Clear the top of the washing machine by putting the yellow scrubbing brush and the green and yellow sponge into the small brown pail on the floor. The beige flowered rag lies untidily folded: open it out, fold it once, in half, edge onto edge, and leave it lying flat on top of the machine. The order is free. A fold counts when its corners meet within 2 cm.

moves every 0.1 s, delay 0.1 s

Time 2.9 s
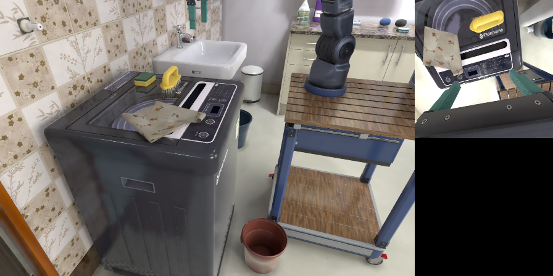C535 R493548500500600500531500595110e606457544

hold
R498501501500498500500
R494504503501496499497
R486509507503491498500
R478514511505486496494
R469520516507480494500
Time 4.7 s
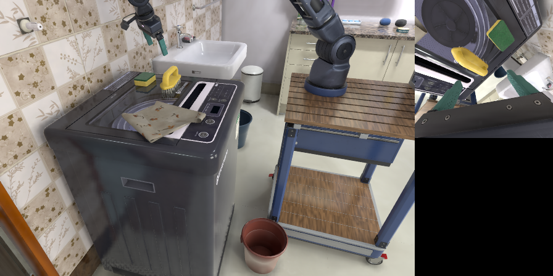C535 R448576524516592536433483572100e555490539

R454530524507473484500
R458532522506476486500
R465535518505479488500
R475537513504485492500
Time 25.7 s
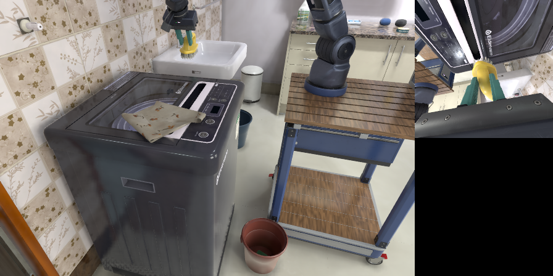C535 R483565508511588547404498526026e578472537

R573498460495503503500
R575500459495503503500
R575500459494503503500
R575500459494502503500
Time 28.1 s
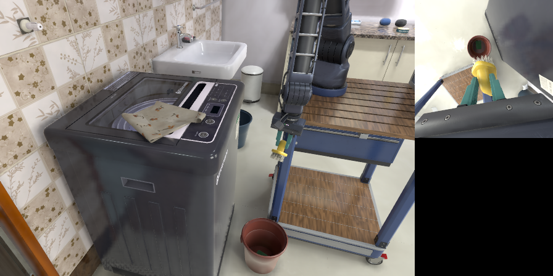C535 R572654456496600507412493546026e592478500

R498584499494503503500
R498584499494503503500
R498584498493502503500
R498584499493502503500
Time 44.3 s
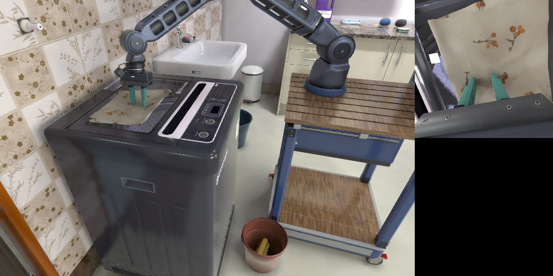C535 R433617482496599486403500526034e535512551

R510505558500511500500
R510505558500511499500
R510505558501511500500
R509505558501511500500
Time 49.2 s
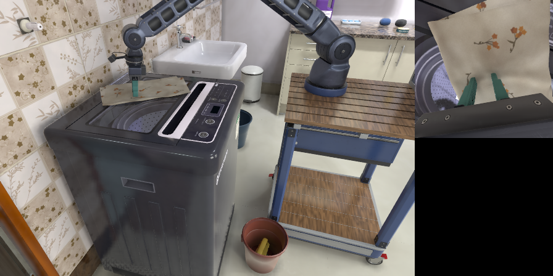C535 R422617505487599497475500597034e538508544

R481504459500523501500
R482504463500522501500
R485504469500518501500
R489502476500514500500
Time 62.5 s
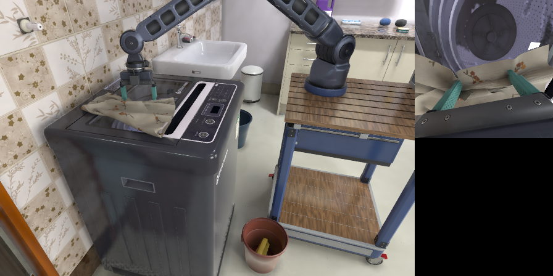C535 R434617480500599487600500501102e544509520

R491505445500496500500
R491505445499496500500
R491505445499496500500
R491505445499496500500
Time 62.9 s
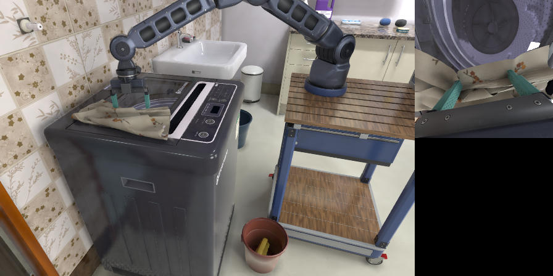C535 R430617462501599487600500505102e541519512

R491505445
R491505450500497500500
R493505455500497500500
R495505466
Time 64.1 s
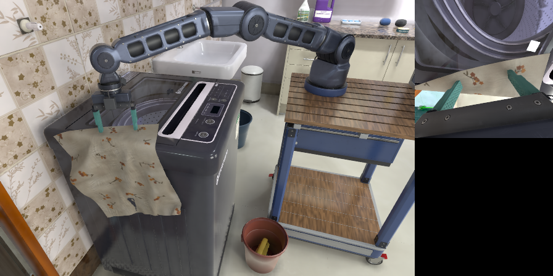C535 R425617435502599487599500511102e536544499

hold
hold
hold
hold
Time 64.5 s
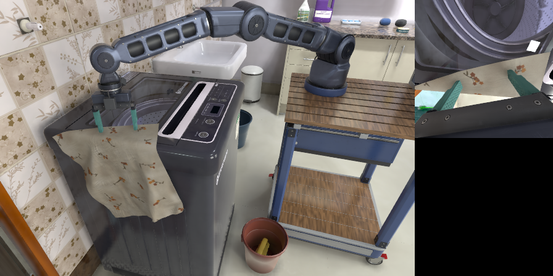C535 R425617435502599487599500511102e536544499

hold
hold
hold
hold
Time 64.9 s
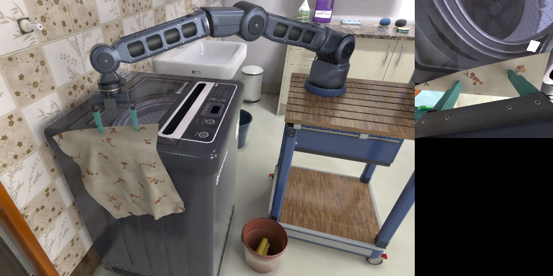C535 R425617435502599487599500511102e536544499

hold
hold
hold
hold
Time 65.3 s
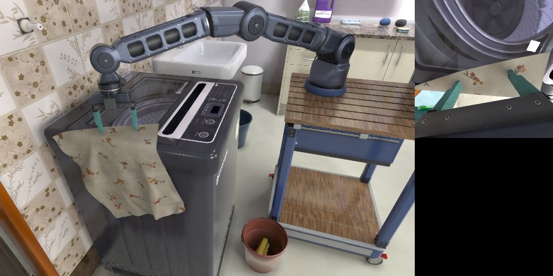C535 R425617435502599487599500511102e536544499

hold
hold
hold
hold
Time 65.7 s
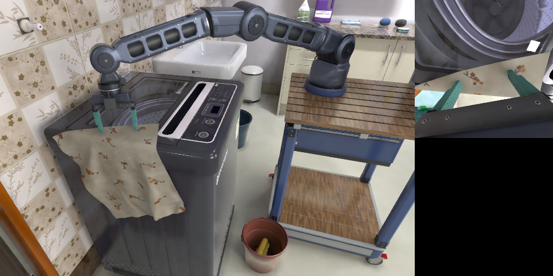C535 R425617435502599487599500511102e536544499

hold
hold
hold
hold
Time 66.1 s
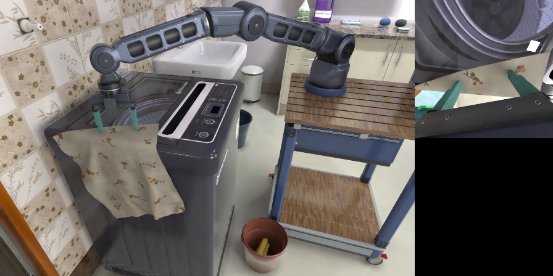C535 R425617435502599487599500511102e536544499

hold
R500505503499501500500
R502505509499503500500
R504505521499506500500
R506505533500509500500
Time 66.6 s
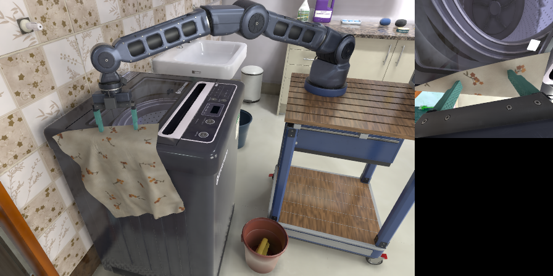C535 R426617437501599486600500509102e536543499

R508506544500513500500
R510506551500515500500
R511506555500517500500
R511506558500516500500
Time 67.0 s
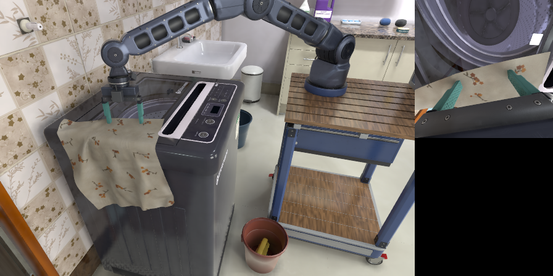C535 R428617450499599485600500495102e539528505

R511506558500515500500
R511506558500512500500
R511506557501509500500
R511506558
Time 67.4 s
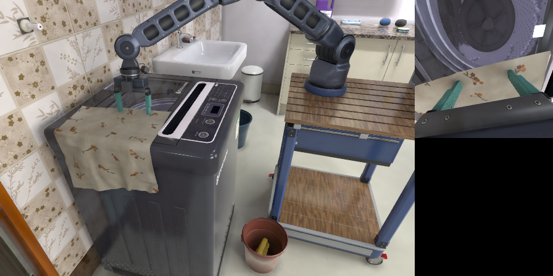C535 R432617468497599485598500479102e544514512

R512507557501503499500
R513507558
R513507558
R513507557
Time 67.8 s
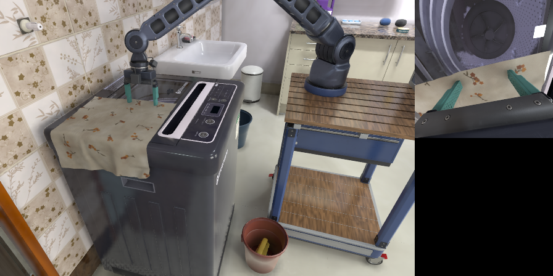C535 R436617486496599485597500475102e547505521

R513507558
R513507557
R513507558
R513507557
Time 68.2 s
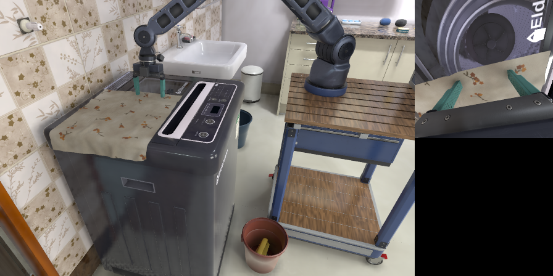C535 R440617505496599485597500475102e550498529

R513507558
R513507557
R512507552
R510507546
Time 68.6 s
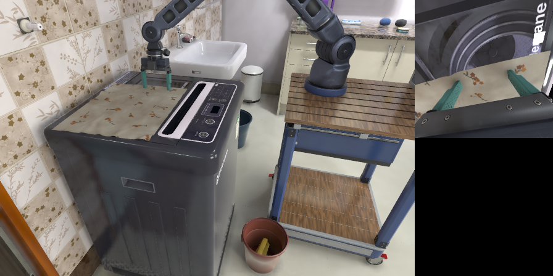C535 R445617523496599485597500475102e552493538

R508505535e502494519
R506502524
R504495512
R502486501501499500490
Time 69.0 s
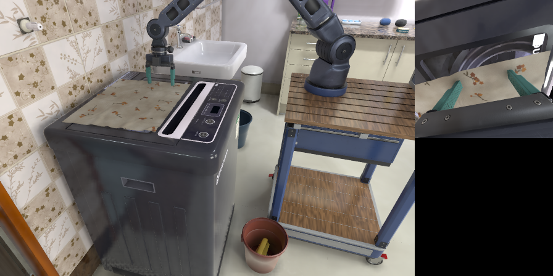C535 R447617534497599486597500475102e554490545

R502477488502496500500
R502471475502493500479
R503472460504490500500
R505473449505487500475
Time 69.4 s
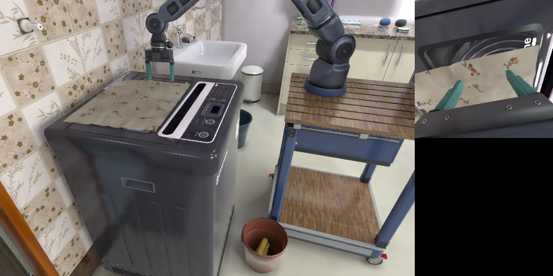C535 R448610529497599487598500480085e556487544

R506476440506485500500
R506477437506484499489
R505479435505484499500
R505480434505484500493
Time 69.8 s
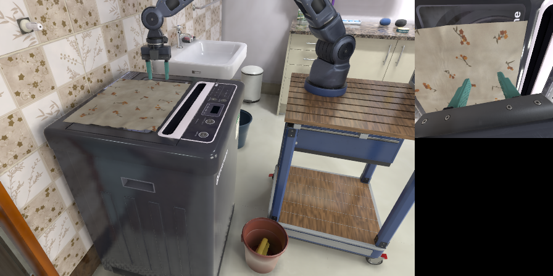C535 R449601510499600493600500497060e560486535

R505483433504484500500
R506487433504484500493
R504492432502484500500
R504497431501484500493
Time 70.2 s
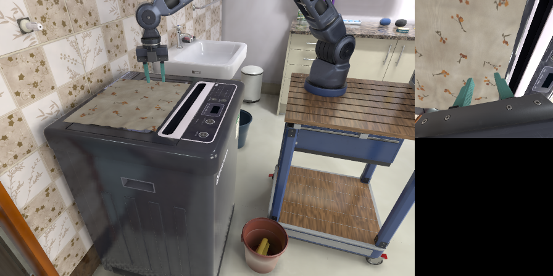C535 R451596488500600499599500516046e561488524

R504501430500485500500
R504502430500485501493
R504503430500485501500
R504502431500485500496
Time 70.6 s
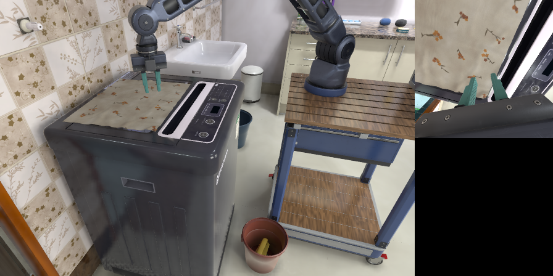C535 R452596464500600499594500533032e559494515

R503503436500487500500
R503502444500488500500
R502502458500491500500
R502501471500494500500
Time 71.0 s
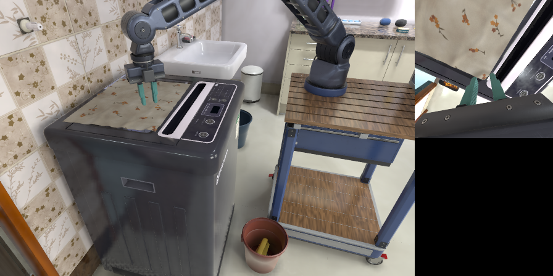C535 R452597443500600500588500547028e557503505

R501500484499497500500
hold
hold
hold
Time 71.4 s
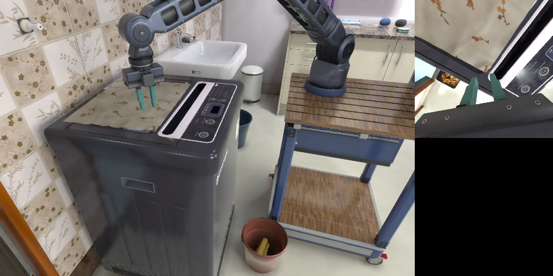C535 R453597437500600499586500551028e556506501

R500505500
R501511500
R502521499501499500500
R502528499
R502535498
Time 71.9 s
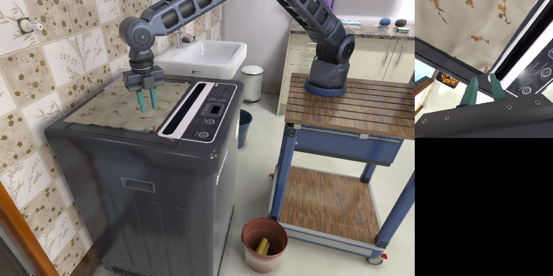C535 R453600437501600499586500551028e555507501

R502538499501500501500
R502535499
R501528500
R500518500
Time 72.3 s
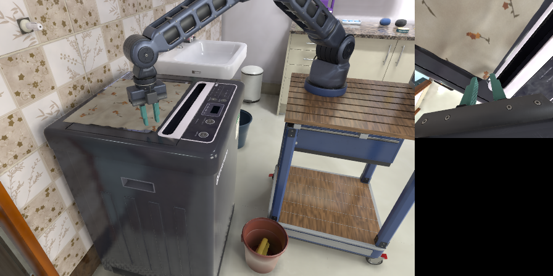C535 R454612437500600500586500552028e554511499

R500512501
hold
R500503500
hold
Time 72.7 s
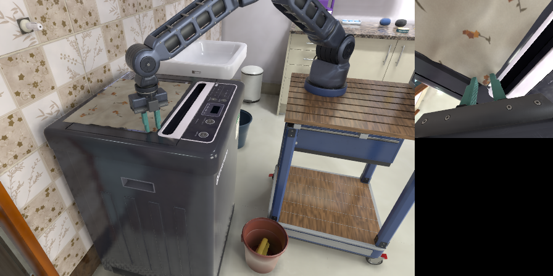C535 R454617437500600500586500551028e553512498

R500502500500500500493
hold
hold
R500502500500500500504
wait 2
R500502500500500500495
hold
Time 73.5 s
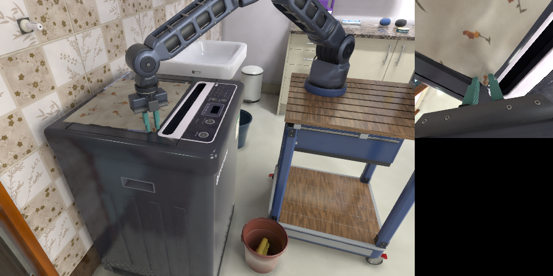C535 R454617437500600500586500551022e553513498

hold
hold
hold
hold
R500502500500500500494
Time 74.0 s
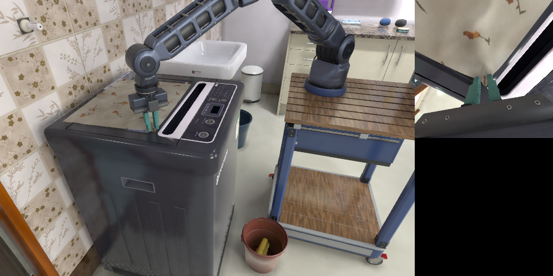C535 R454617437500600500586500551016e553513498

hold
hold
hold
R500502500500500500497
hold
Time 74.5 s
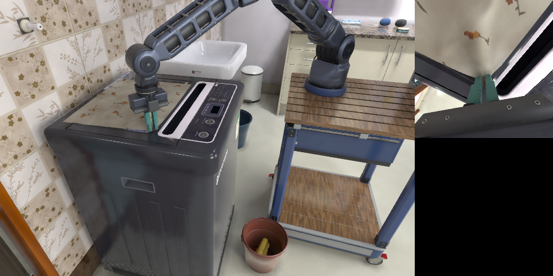C535 R454617437500600500586500551010e553513498

R501502500500500500503
hold
R501502500500500500495
hold
R500502500
hold
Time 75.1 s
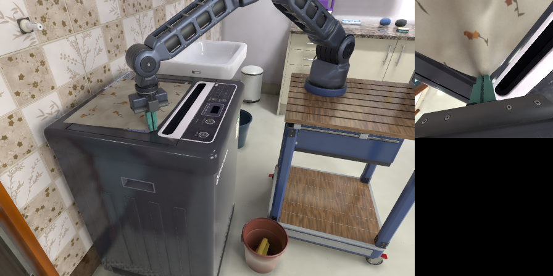C535 R454617437499600500586500551002e553512498

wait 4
R500498503
R500494506
R499485513500500499500
R498476519
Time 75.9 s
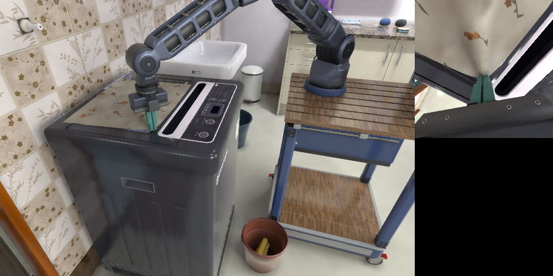C535 R454617437499600500586500551002e553512498

R498466528
R499460535
R500457542
R500455547
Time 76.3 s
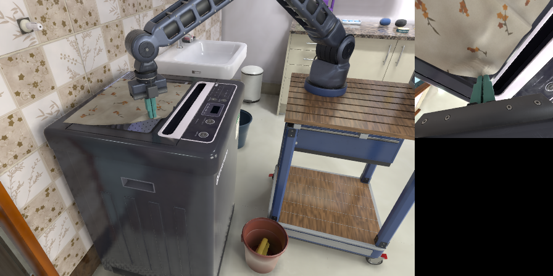C535 R453607445500600500586500552002e555505504

R501454550
R502453551
R502454552
R502455551
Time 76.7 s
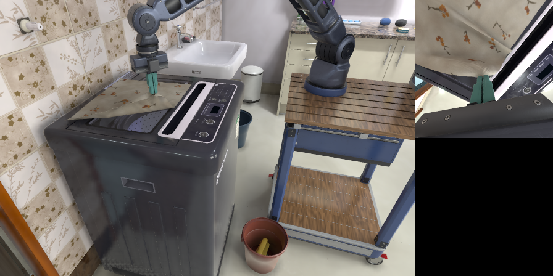C535 R454592462500600500586500551002e560494514

R502460550
R504467548
R507481547
R511495546
